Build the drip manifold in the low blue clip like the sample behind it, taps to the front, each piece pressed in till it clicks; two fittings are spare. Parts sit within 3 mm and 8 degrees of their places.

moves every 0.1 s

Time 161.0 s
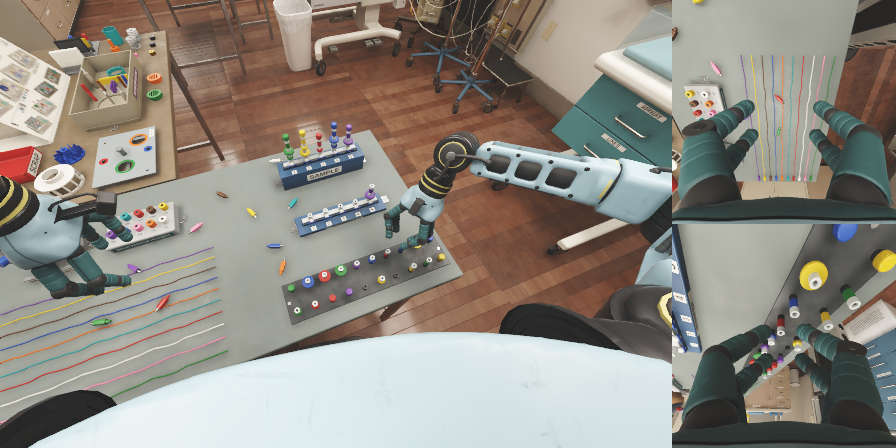C560 R539633316470590469571500430025t518479631i519521631m481520631r481479631e612563287 L414589285500600500535500406061t518538631i519461631m481462631r481538631e372547222 E490560

R507527486
R503521493
R501513497
hold
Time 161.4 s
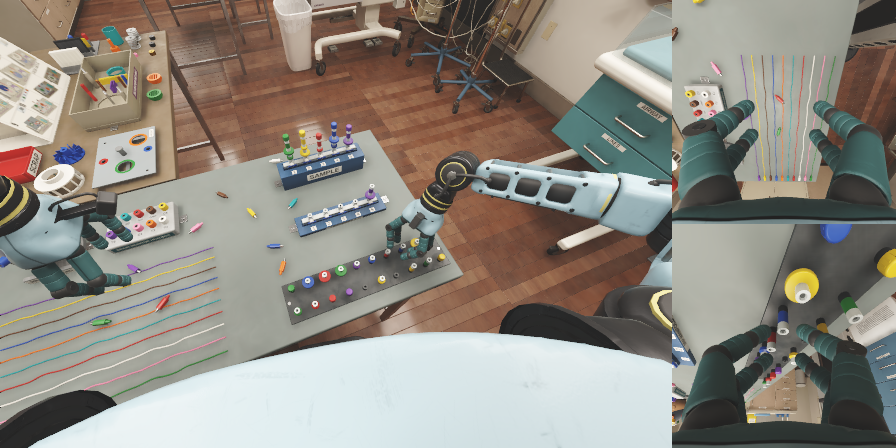C560 R540639313468590470568500427025t518479631i519521631m481520631r481479631e614564284 L414589285500600500535500406061t518538631i519461631m481462631r481538631e372547222 E490560

R500502499
hold
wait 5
R500499499
Re500496502
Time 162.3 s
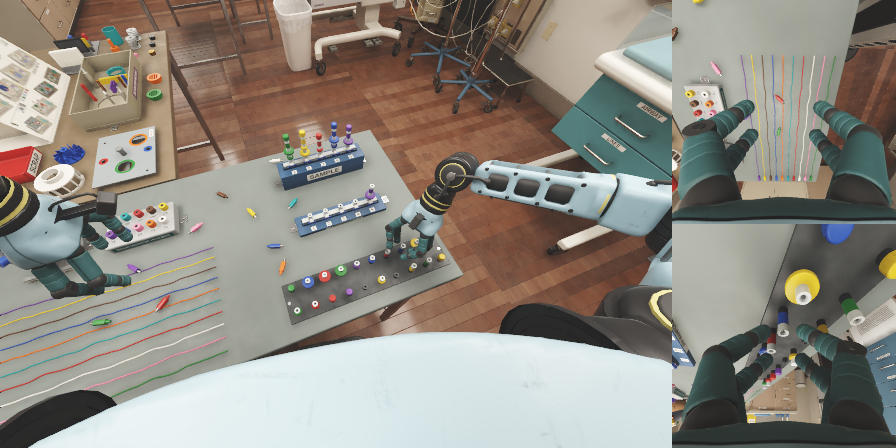C560 R540640313468590470569500427025t518479631i519521631m481520631r481479631e613564284 L414589285500600500535500406061t518538631i519461631m481462631r481538631e373547222 E490560

hold
hold
hold
R500500499
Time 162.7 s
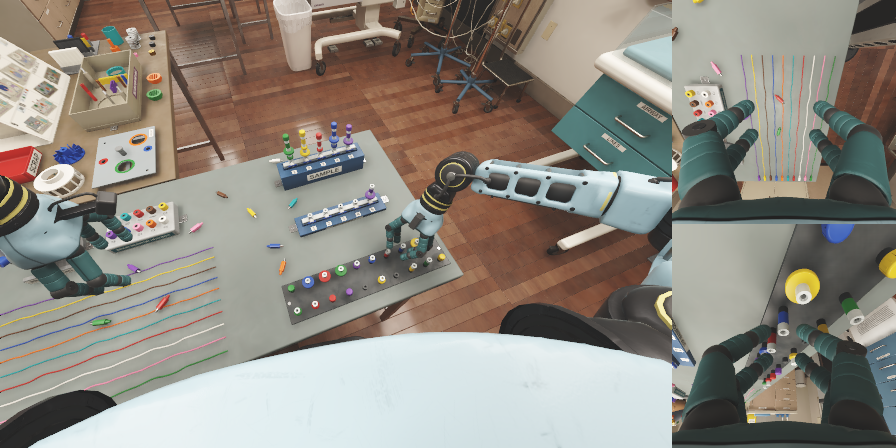C560 R540639313468590470569500427025t518479631i519521631m481520631r481479631e613563285 L414589285500600500535500406061t518538631i519461631m481462631r481538631e373547222 E490560

hold
R499501500t500504501i500495500m500496501r500504501
R499502500
Rt500505500i500494500m500496500r500504500
Rt500506500i500494500m500495500r500505500
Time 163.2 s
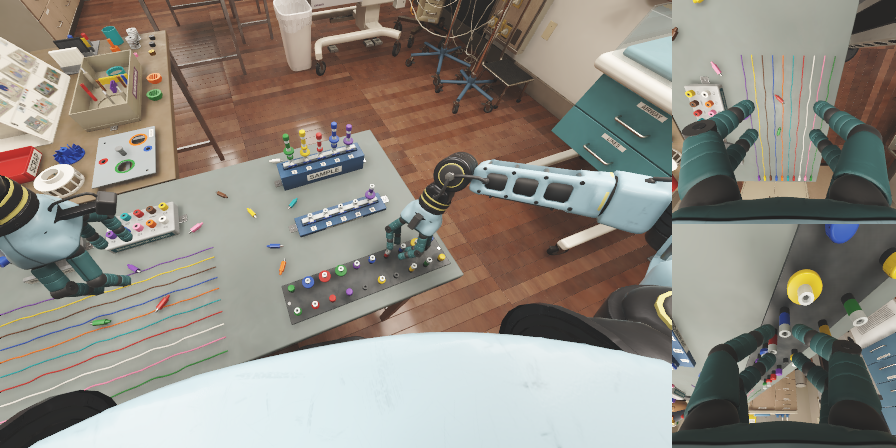C560 R540640314468590470569500427015t518484631i519515631m481517631r481483631e613563285 L414589285500600500535500406061t518538631i519461631m481462631r481538631e373547222 E490560

R500501499t500506500i500495500m500494500r500506500
Rt500506500i500494500
R500500499i500497500m500495500r500505500
Rt500500499i500499500m500494500r500506500
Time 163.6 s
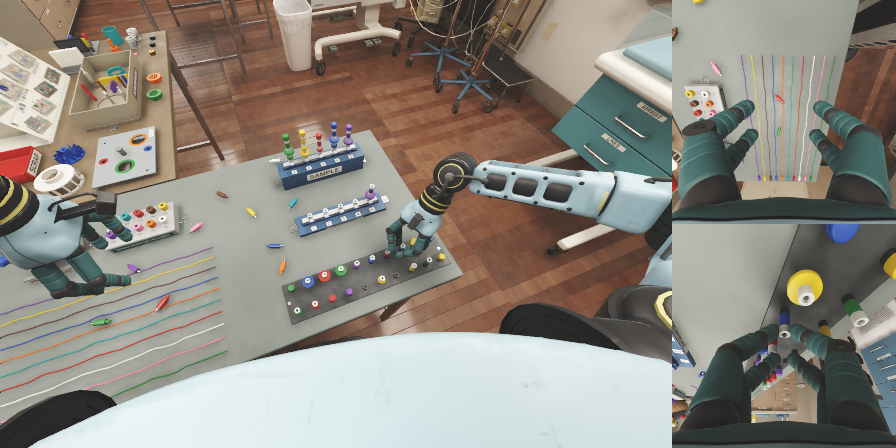C560 R540640314468590470569500427008t518489632i519513632m481511631r481489631e613564285 L414589285500600500535500406061t518538631i519461631m481462631r481538631e372547222 E490560

Ri500499499
Rm500494500r500506500
Rt500508497i500488495m500492496r500508496
Rt500518492i500473486m500477486r500523486
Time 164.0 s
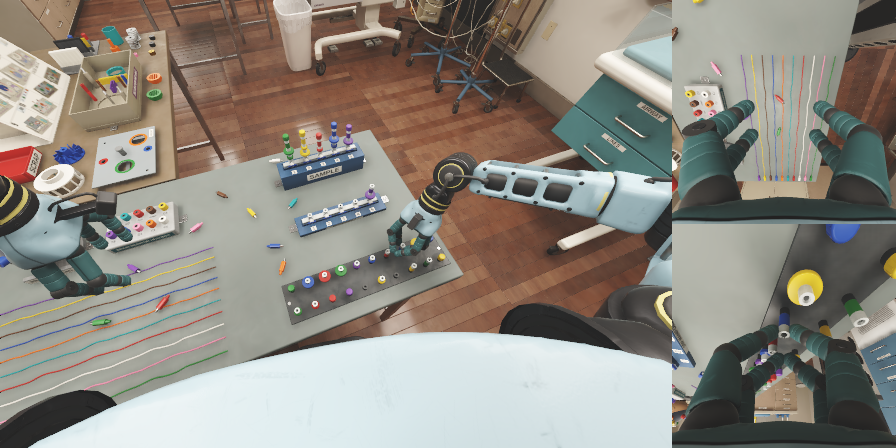C560 R540640314468590470569500427006t518489631i519512631m481506631r481494631e613564285 L414589285500600500535500406061t518538631i519461631m481462631r481538631e372547222 E490560

Rt500527485i500462474m500466473r500534473
R500499499t500528483i500460470m500465470r500536470
R500498499t500526484m500465471r500535471
R500497499i500459469
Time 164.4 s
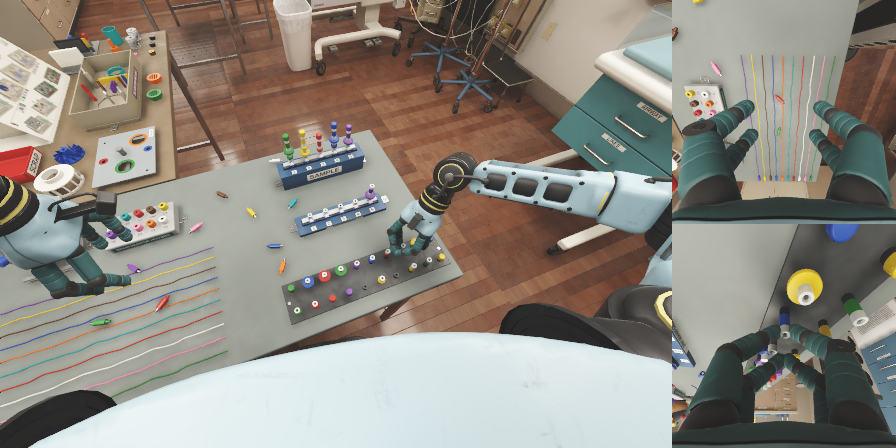C560 R539640314468590470569500427004t518491630i519511631m481504630r481495630e613564285 L414589285500600500535500406061t518538631i519461631m481462631r481538631e372547222 E490560

R500492499
R500484499
R498478498
R494474497500499500500
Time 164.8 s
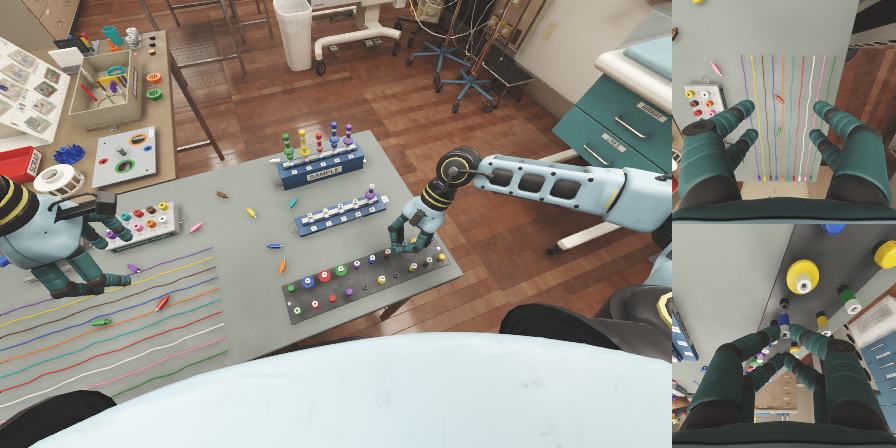C560 R539635313468590470568500427004t518491630i519511631m481504630r481495630e614562285 L414589285500600500535500406061t518538631i519461631m481462631r481538631e372547222 E490560

R482475492500497500500
R467479486500495500500
R452484481500494500500
R442488477500494500500
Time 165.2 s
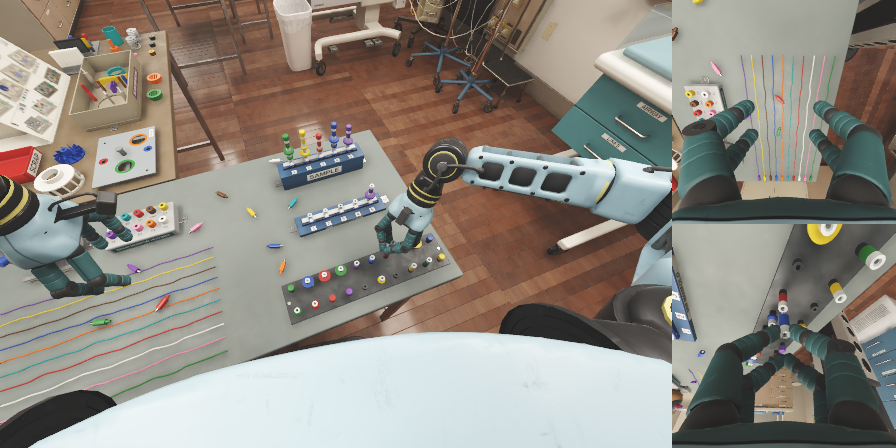C560 R528629309470590469572500431004t518491630i519511631m481504630r481495630e611563289 L414589285500600500535500406061t518538631i519461631m481462631r481538631e372547222 E490560

R438491476500494501500
R436494475500495501500
R436496474500495501500e454512535
R436498474500495501500e448513533
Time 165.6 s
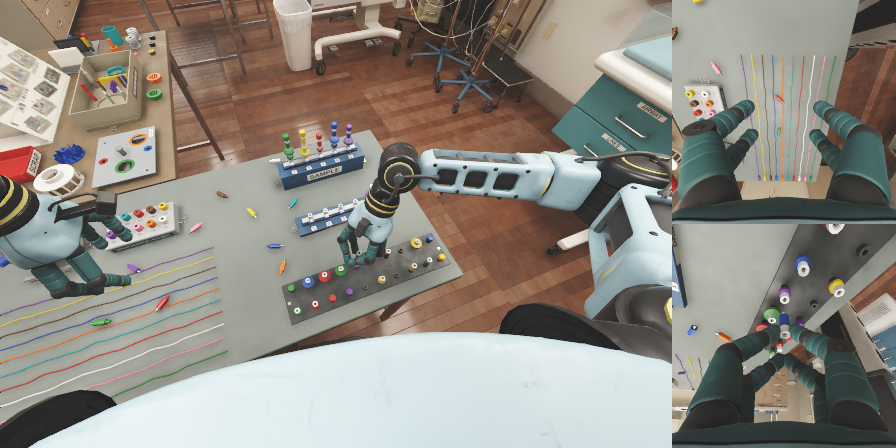C560 R508627302472590467576500435004t518491630i519511631m481504630r481495630e599567299 L414589285500600500535500406061t518538631i519461631m481462631r481538631e373547222 E490560

R437500474500495501500e445512530
R440502476500495501500
R446504478500495501500
R455506481500495501500
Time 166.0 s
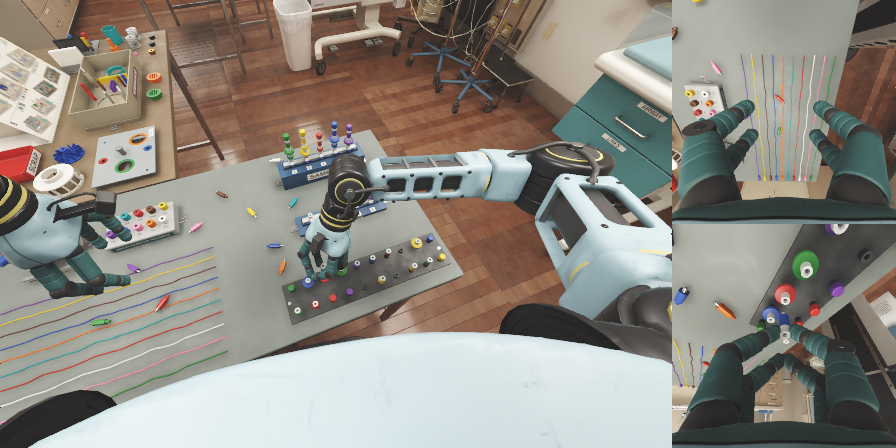C560 R489627294474590465580500440004t518491630i519511631m481504630r481495630e581571308 L414589285500600500535500406061t518538631i519461631m481462631r481538631e373547222 E490560

R467508485500496501500
R480510491500497500500
R490509495
hold
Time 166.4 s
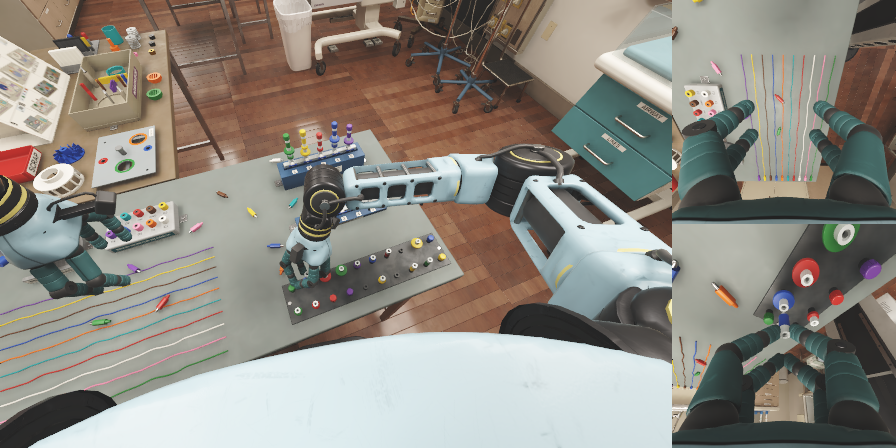C560 R482630291476590464582499443004t518491630i519511631m481504630r481495630e572574310 L414589285500600500535500406061t518538631i519461631m481462631r481538631e373547222 E490560

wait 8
R502500499
hold
hold
hold
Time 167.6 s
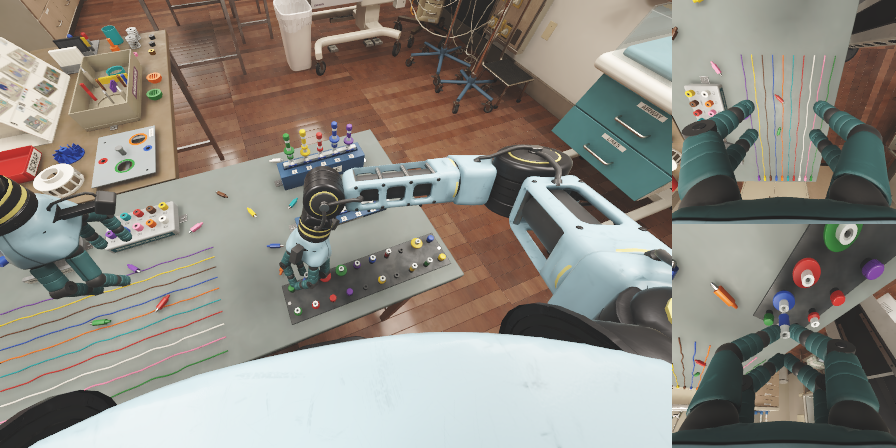C560 R481631291475590464582500443004t518491630i519511631m481504630r481495630e571574310 L414589285500600500535500406061t518538631i519461631m481462631r481538631e373547222 E490560

R501502499500500498500
R500504500500500496500
R500505500
R501505499
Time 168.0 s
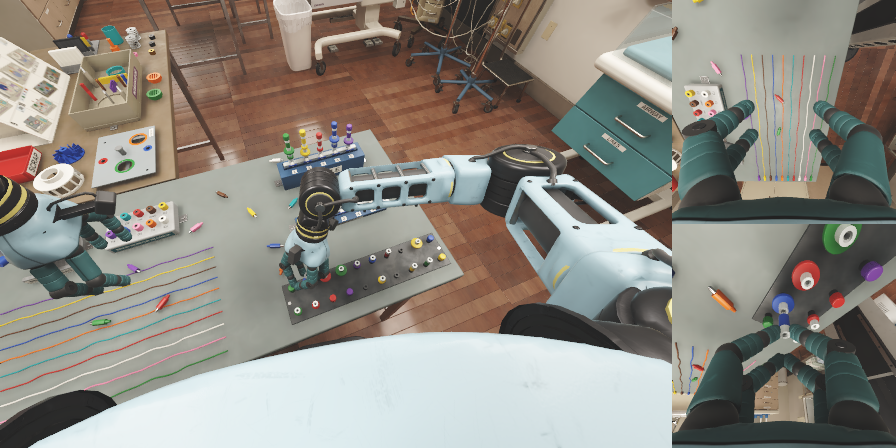C560 R481632291478591464582497443004t518491630i519511631m481504630r481495630e570574311 L414589285500600500535500406061t518538631i519461631m481462631r481538631e373547222 E490560

R501506499
R501507499
R501508499
R501510499
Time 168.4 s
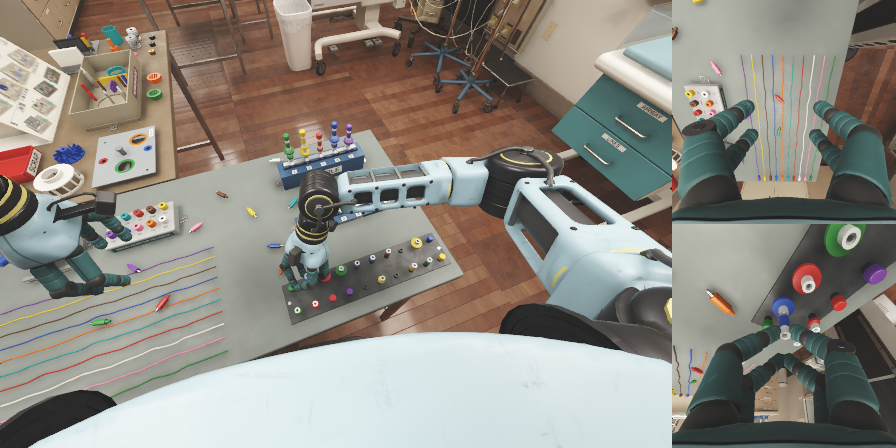C560 R481634291478591464582497443004t518491630i519511631m481504630r481495630e569575311 L414589285500600500535500406061t518538631i519461631m481462631r481538631e373547222 E490560

R501512499
R501514499t501524485i500459468
R501511499499500500500
Rt501525484i500460469
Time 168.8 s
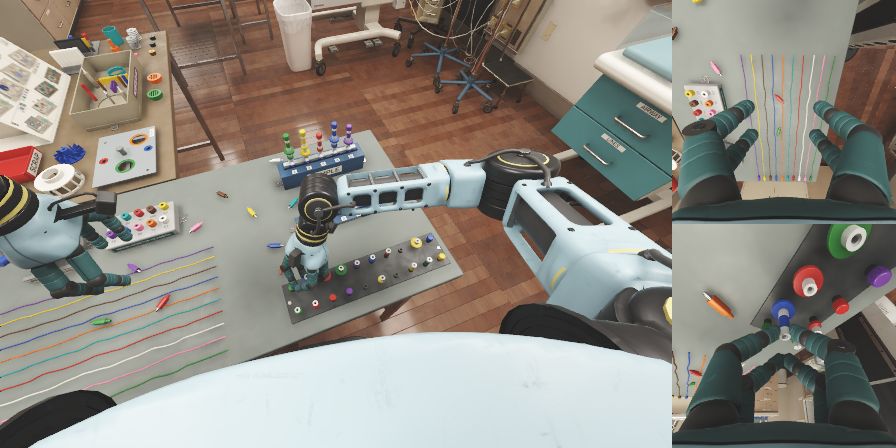C560 R481636292479591464582496443004t518491629i519511631m481504630r481495630e569576311 L414589285500600500535500406061t518538631i519461631m481462631r481538631e373547222 E490560

R502504500
R502500500
R502499500
hold
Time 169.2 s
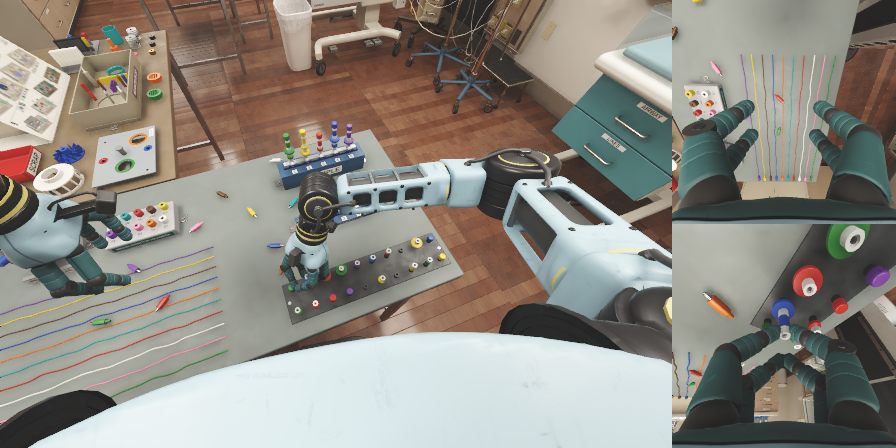C560 R481635291479591463582496443004t519491629i519511631m481504630r481495630e569576310 L414589285500600500535500406061t518538631i519461631m481462631r481538631e373547222 E490560

hold
hold
hold
hold
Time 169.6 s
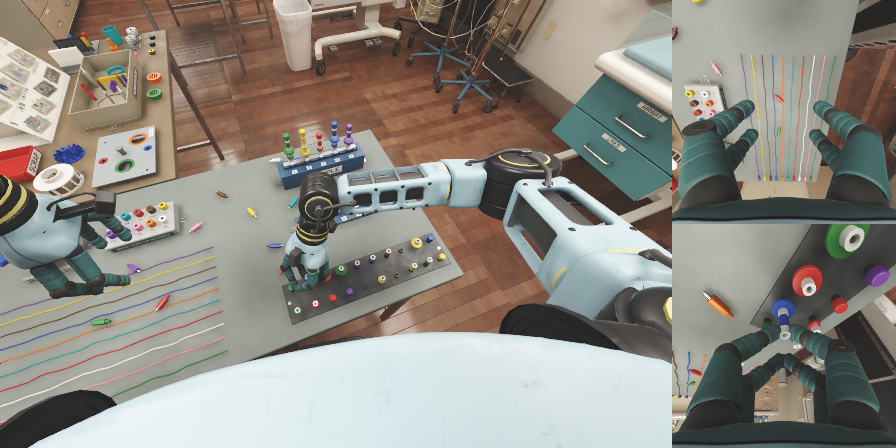C560 R481635291479590463582496443004t519491629i519511631m481504630r481495630e569576310 L414589285500600500535500406061t518538631i519461631m481462631r481538631e373547222 E490560

hold
R501498499
R501494499
R501486499
R503478500
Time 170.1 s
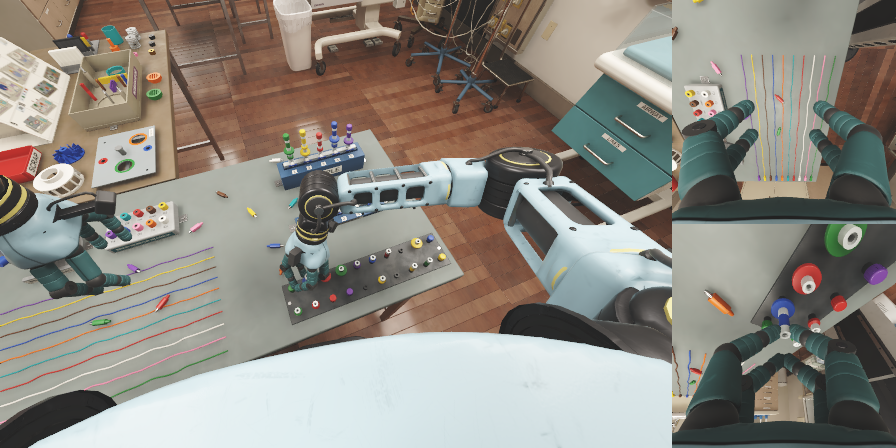C560 R481633291479590463582496443004t519491629i519511631m481504630r481495630e569575310 L414589285500600500535500406061t518538631i519461631m481462631r481538631e373547222 E490560

R508473502
R517473505
R533477511
R547482516500499500500
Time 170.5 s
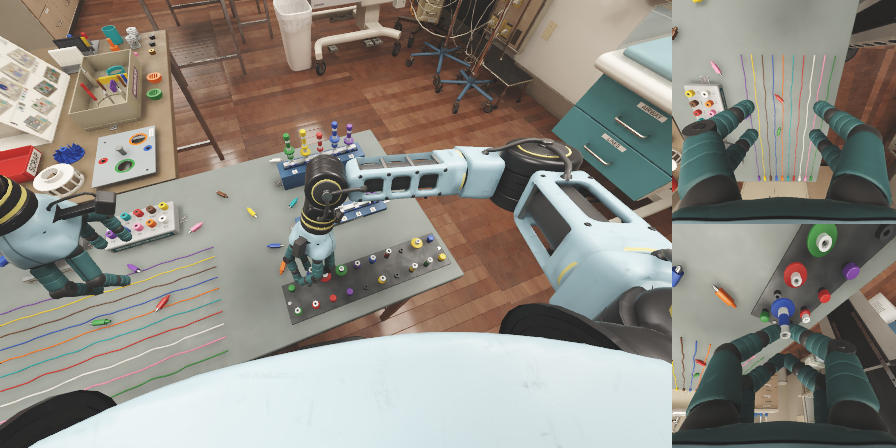C560 R486625293478590463582496443004t519491629i519511631m481504630r481495630e574571311 L414589285501600500535500406061t518538631i519461631m481462631r481538631e373547222 E490560

R558487521
R563492522
R563497522
R560501521
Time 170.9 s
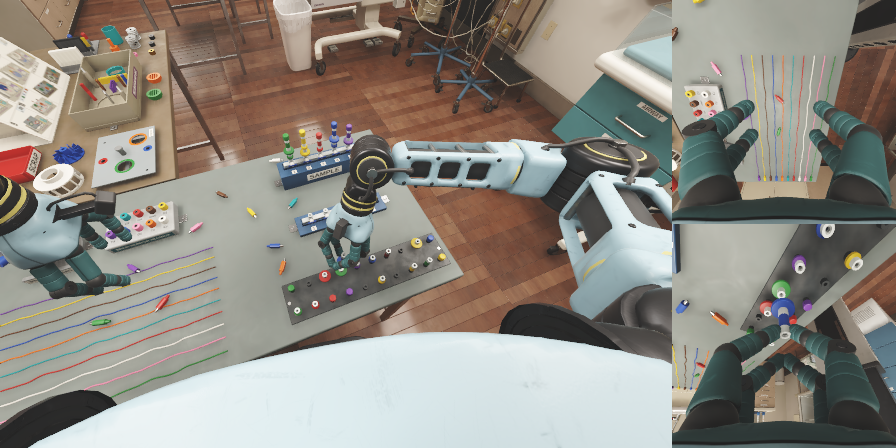C560 R504622300478591463582497443004t519491629i519511631m481504630r481495630e591567305 L414589285500600500535500406061t518538631i519461631m481462631r481538631e373547221 E490560

R552505518
R542508515
R529511509
R517512505
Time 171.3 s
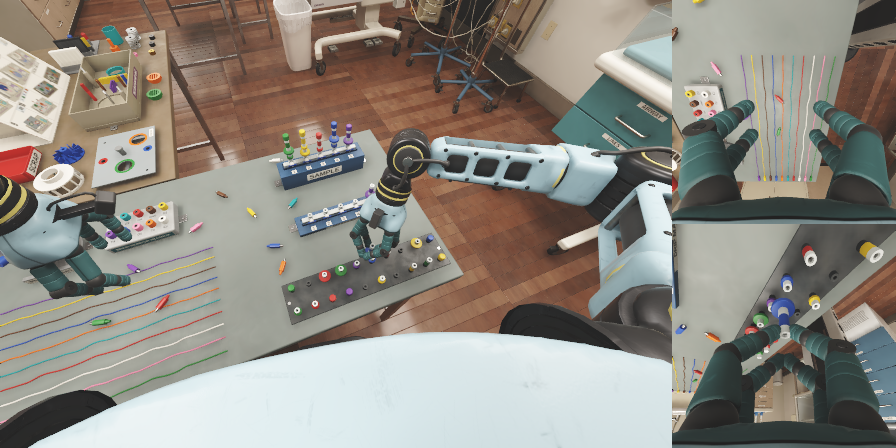C560 R519624305478590463582497443004t519491629i519511631m481504630r481495630e601565298 L414589285500600500535500406061t518538631i519461631m481462631r481538631e373547222 E490560

R508509502
R503505500
Rt499526485i501460470
hold
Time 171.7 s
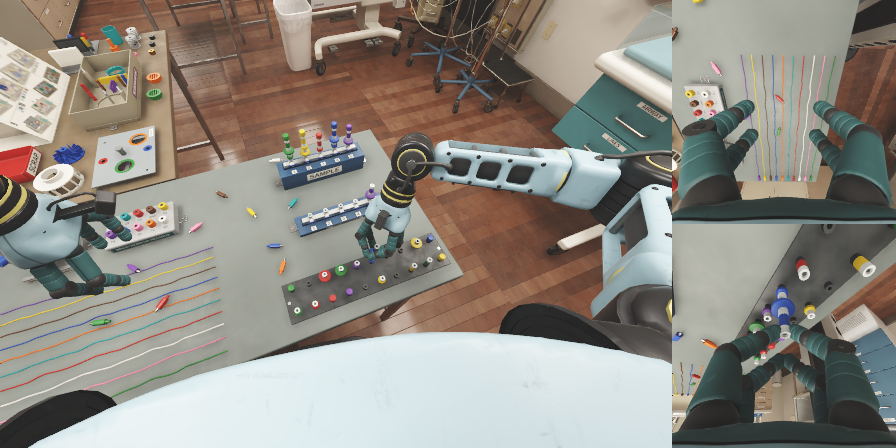C560 R521626306479590463583496444004t519491629i519511631m481504630r481495630e602565297 L414589285500600500535500406061t518538631i519461631m481462631r481538631e373547222 E490560

hold
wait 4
R500500499
hold
hold
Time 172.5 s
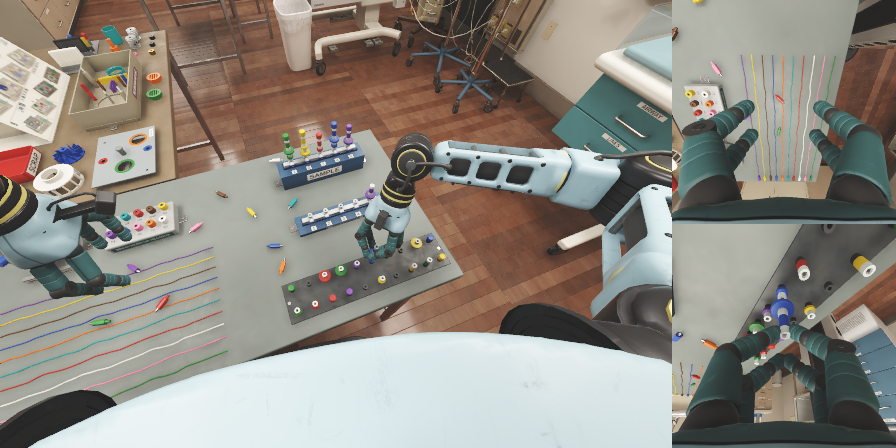C560 R521626306479591463583496444004t518491629i519511631m481504630r481495630e602565297 L414589285500600500535500406061t518538631i519461631m481462631r481538631e373547222 E490560

R499501499499500498500
R498502499498500497500
R498503499498500497500
R499505500
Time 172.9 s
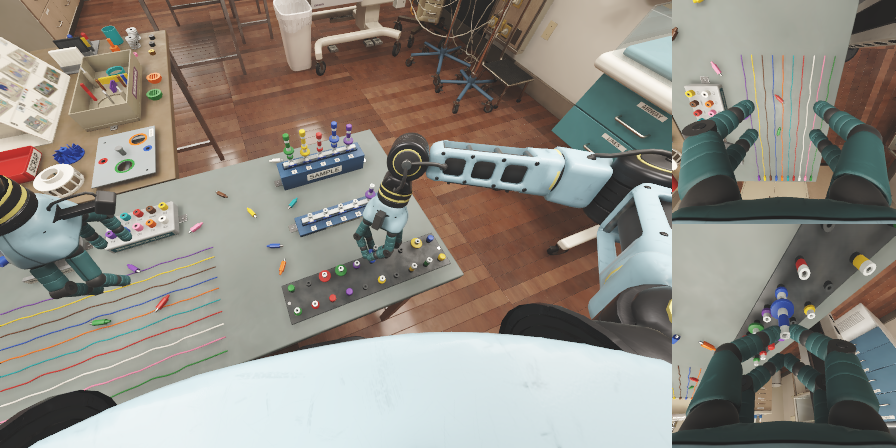C560 R520627306481590462582493444004t518491629i519511631m481504630r481495630e601566298 L414589285500600500535500406061t518538631i519461631m481462631r481538631e373547222 E490560

R500506499
R501507499
R501508499
R501508499
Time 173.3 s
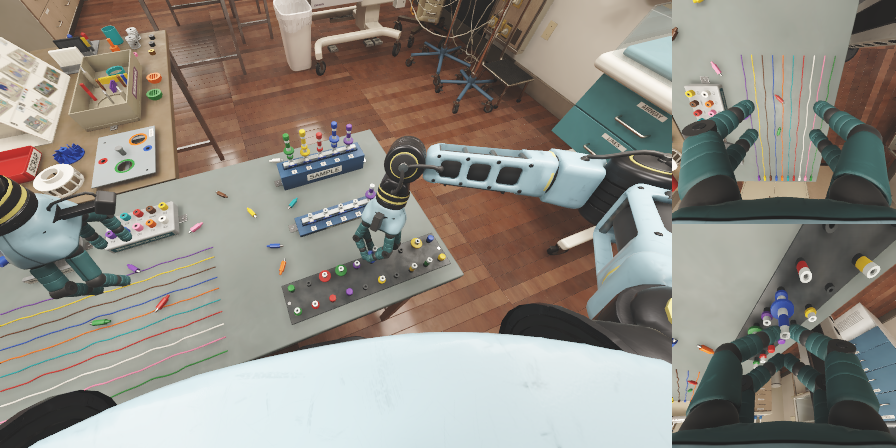C560 R520629306482590461582492444004t518491629i519511631m481504630r481495630e600567299 L414589285500600500535500406061t518538631i519461631m481462631r481538631e373547222 E490560

R500509499
R500509499
R500512498
R501514498
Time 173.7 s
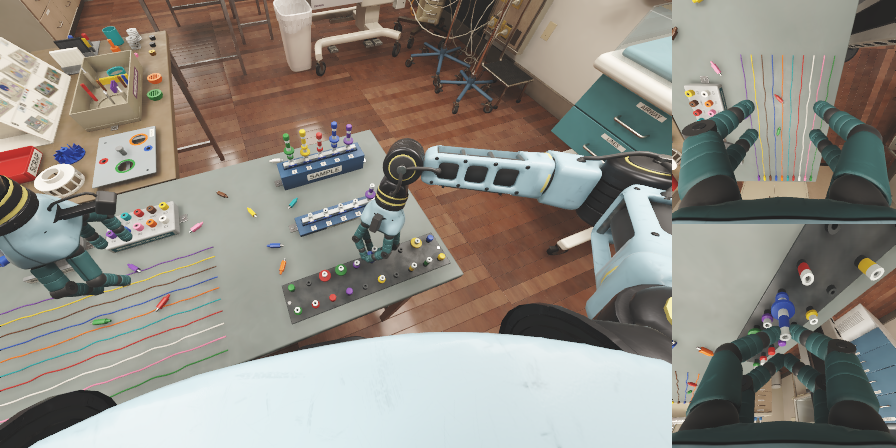C560 R520630307482591462582493444004t517491629i519511631m481504630r481495630e600567300 L414589285500600500535500406061t518538631i519461631m481462631r481538631e373547223 E490560

hold
hold
hold
hold
R501508499
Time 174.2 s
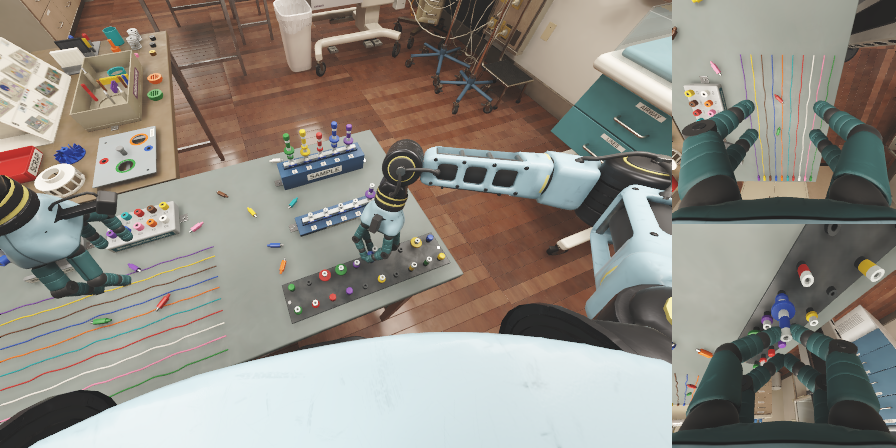C560 R520631307483591462582492444004t517492629i519512631m481504630r481495630e600568300 L414589285500600500535500406061t518538631i519461631m481462631r481538631e373547223 E490560

R501504499
R501501499
R501499499
R501499499
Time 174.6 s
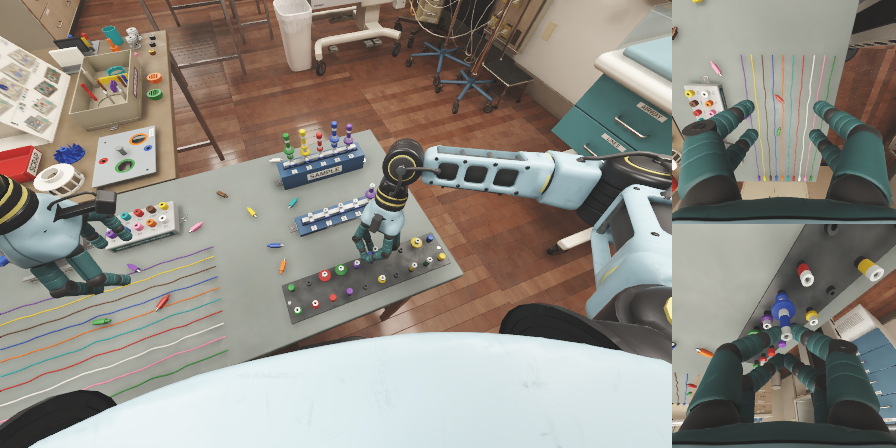C560 R520630306482591462582492444004t518493629i519512631m481504630r481495630e600567299 L414589285500600500535500406061t518538631i519461631m481462631r481538631e373547222 E490560

R501499499
hold
hold
hold
hold
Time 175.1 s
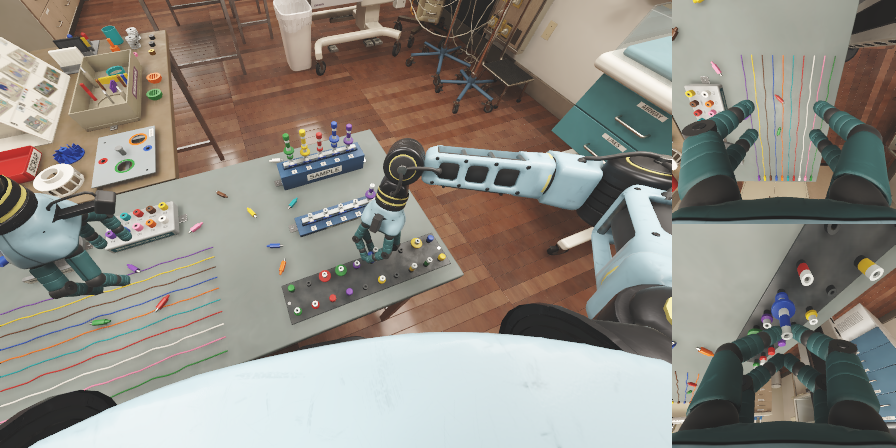C560 R520630306482590461582492444004t518493629i519513631m481504630r481495630e600567299 L414589285500600500535500406061t518538631i519461631m481462631r481538631e373547222 E490560

hold
R501498499
R501494499e500493502
R501485499e501491502
R500476501500499500500
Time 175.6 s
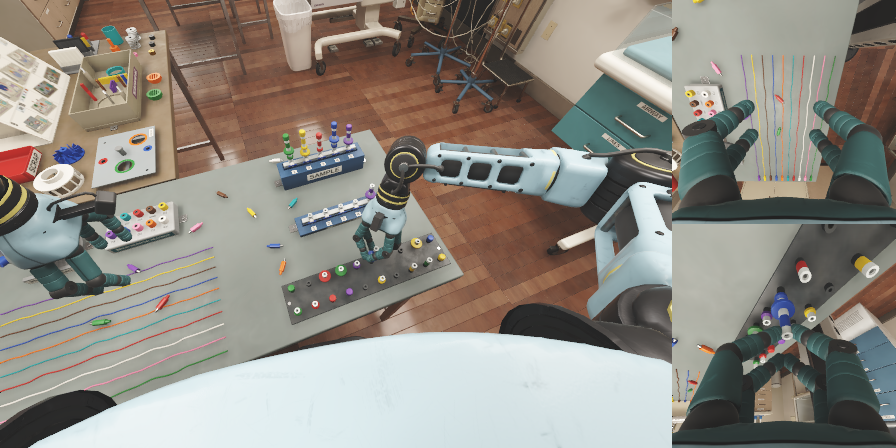C560 R520628306482590461582492444004t518493629i519513631m481504630r481495630e600566299 L414589285500600500535500406061t518538631i519461631m481462631r481538631e373547222 E490560

R499470507500497500500
R497468517500495500500
R495472533500492500500t501523486i500457468
R493478548500490500500
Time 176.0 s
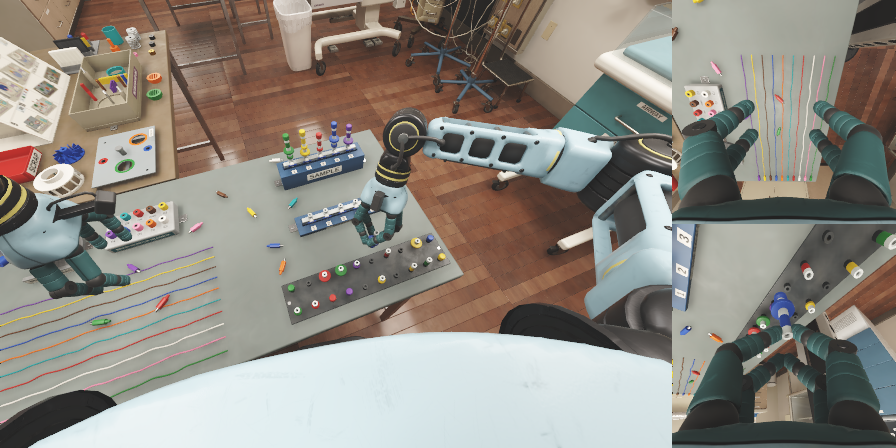C560 R519618313484590460586492449004t518493629i519513631m481504630r481495630e598563302 L414589285500600500535500406061t518538631i519461631m481462631r481538631e373547222 E490560

R490486558500490500500
R488492562500490500500
R487499561500491500500
R487503556501492500500
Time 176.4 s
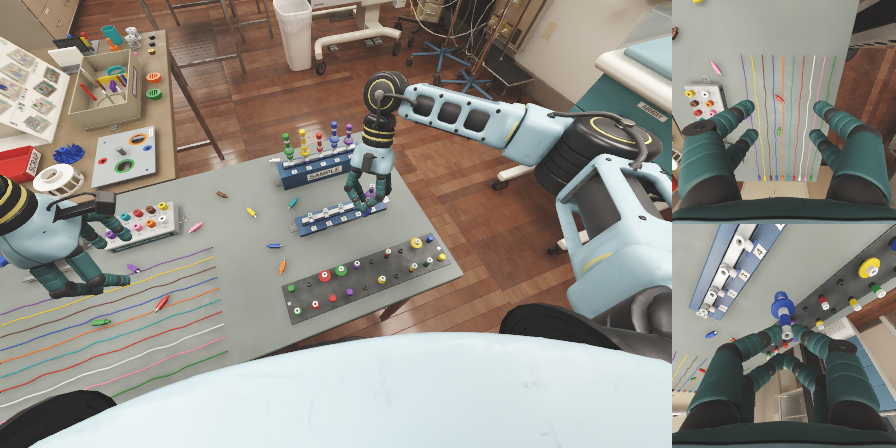C560 R515616332489590458591492459004t519493629i519513631m481504630r481495630e585562309 L414589285500600500535500406061t518538631i519461631m481462631r481538631e373547221 E490560

R488506548501494500500
R490508539
R493509527501497500500
R496509516
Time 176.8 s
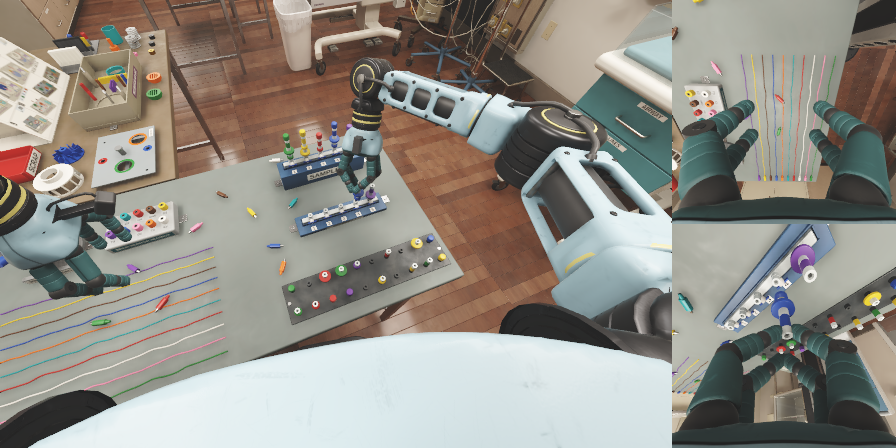C560 R512618345491590457593492463004t519493629i519513631m481504630r481495630e572562313 L414589285500600500535500406061t518538631i519461631m481462631r481538631e373547221 E490560

R498507508
hold
Ri501457468
R501500499501500500500i501457468
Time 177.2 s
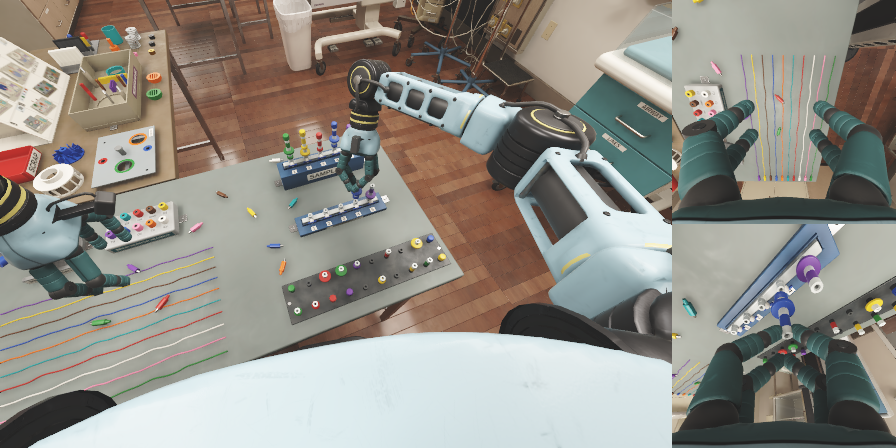C560 R512619346491590457593492464004t519493629i519513632m481504630r481495630e569562314 L414589285500600500535500406061t518538631i519461631m481462631r481538631e373547221 E490560

Ri501457468
Ri502457468
Ri502457468
Ri502457468
Ri502457467
Ri502457467
Ri502457468
Ri502457468
R501501499499500499500i502457467
R501502500498500498500i502457467
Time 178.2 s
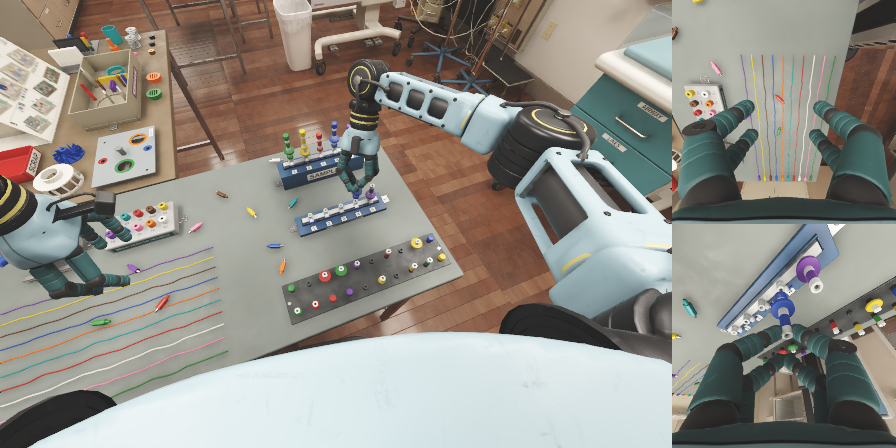C560 R512619346491590458593492464004t519493629i519513632m481504630r481495630e569562314 L414589285500600500535500406061t518538631i519461631m481462631r481538631e373547221 E490560

R500503500497500497500i502457467
R500503500i502457467
Ri502457467
R501503499i503457467
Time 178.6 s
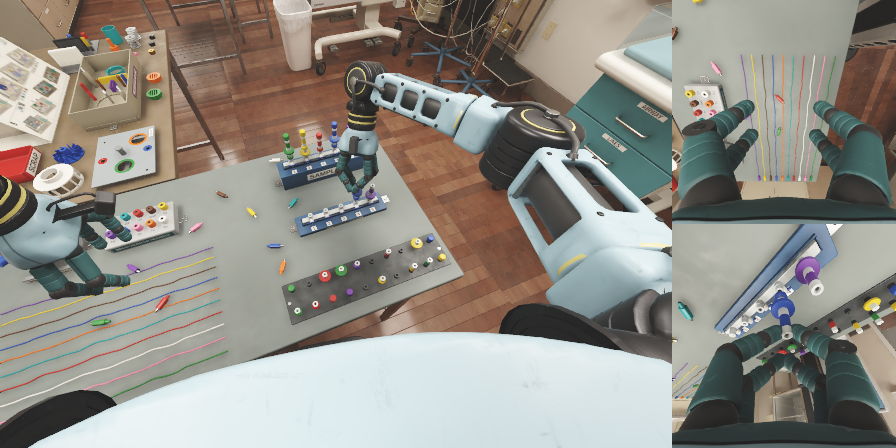C560 R511620346494589455593489464004t519493629i519513632m481504630r481495630e567563314 L414589285500600500535500406061t518538631i519461631m481462631r481538631e373547221 E490560

R501504499i503457467
R501505499i503457467
R501507499t499523486i503457467
R501509499i503457467
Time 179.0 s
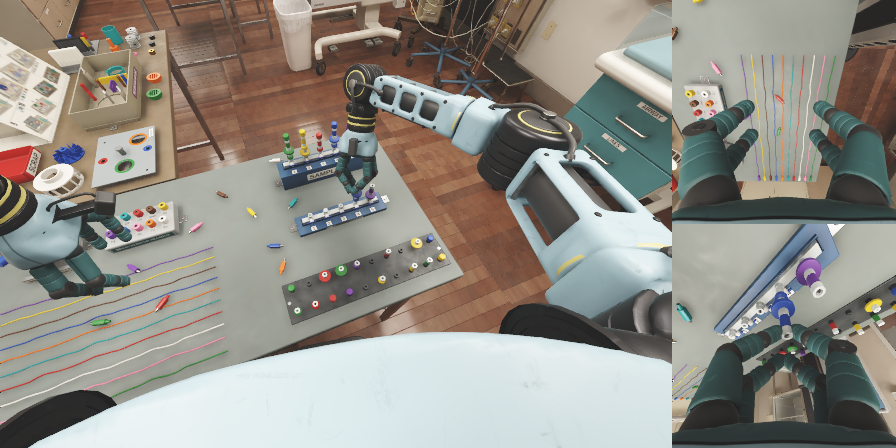C560 R511622347494589455593488464004t518493629i519513632m481504630r481495630e566563315 L414589285500600500535500406061t518538631i519461631m481462631r481538631e373547221 E490560

R501511499i503457467
R501514498t500523487i503457467
R502513498i503457467
R502511499i503457467
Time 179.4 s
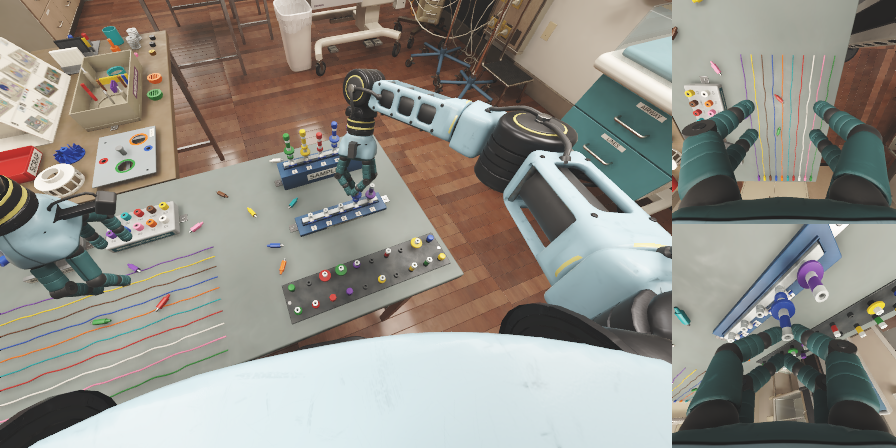C560 R511624347494590456592488464004t517493628i519513632m481504630r481495630e565564315 L414589285500600500535500406061t518538631i519461631m481462631r481538631e373547222 E490560

R502507499t502523486i500458469
R502501500
R502499500
hold
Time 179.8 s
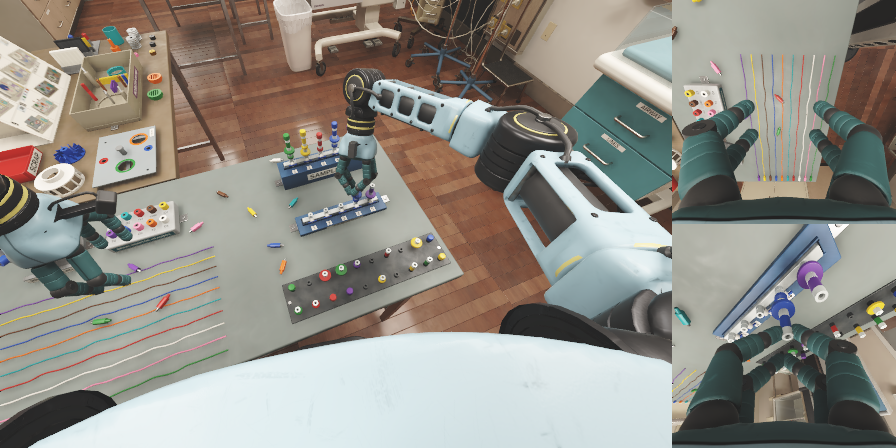C560 R512623347494590456592488464004t518493628i519513632m481504630r481495630e566564315 L414589285500600500535500406061t518538631i519461631m481462631r481538631e373547222 E490560

hold
hold
R501500498
hold
